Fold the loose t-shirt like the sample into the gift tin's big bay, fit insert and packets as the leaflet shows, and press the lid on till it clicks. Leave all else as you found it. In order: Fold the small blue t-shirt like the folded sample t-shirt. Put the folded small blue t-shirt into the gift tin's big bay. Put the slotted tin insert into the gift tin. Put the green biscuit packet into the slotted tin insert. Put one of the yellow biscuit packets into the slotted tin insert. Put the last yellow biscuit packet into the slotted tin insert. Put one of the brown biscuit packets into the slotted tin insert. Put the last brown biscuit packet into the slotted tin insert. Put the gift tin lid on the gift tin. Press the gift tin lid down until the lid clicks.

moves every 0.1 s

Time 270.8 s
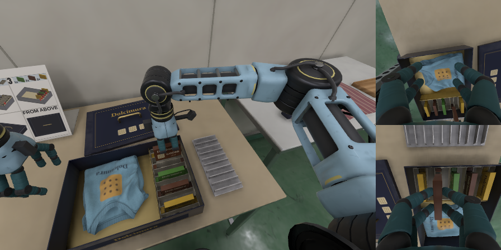C546 R484603326501600500528500404011t518486630i519512630m481513630r481486630e561545320 L412589294500600501487499599059t518538631i519462631m481462631r481538631e376546227 E483546

R499521498
R500519498
R501513499
hold
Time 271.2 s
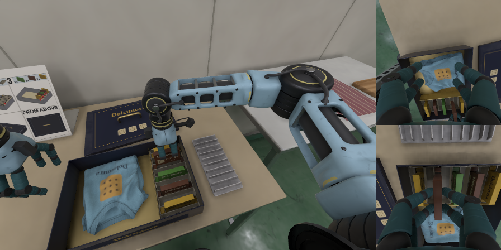C546 R484609326500600500528499404011t518486630i519512630m481513630r481486630e560548320 L412589294500600501487499599059t518538631i519462631m481462631r481538631e376546227 E483546

hold
R501500499
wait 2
R502501499
R502502500
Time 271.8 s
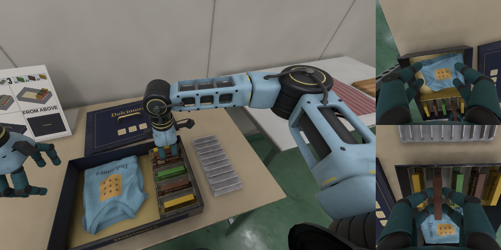C546 R484610326500600500528500404011t518486630i519512630m481513630r481486630e560548320 L412589294500600501487499599059t518538631i519462631m481462631r481538631e376546227 E483546

R502505500
R502506501
R502507500
R502507500
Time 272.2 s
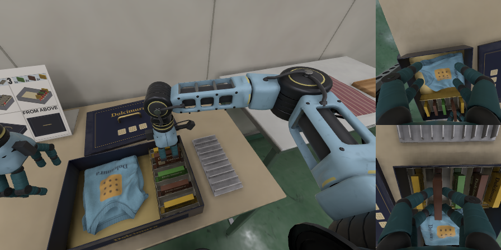C546 R484612326500600500528500404011t518486630i519512630m481513630r481486630e560549320 L412589294500600501487499599059t518538631i519462631m481462631r481538631e376546227 E483546

R501507499
R501507499
R501507499e499499500
R501507499e499498500
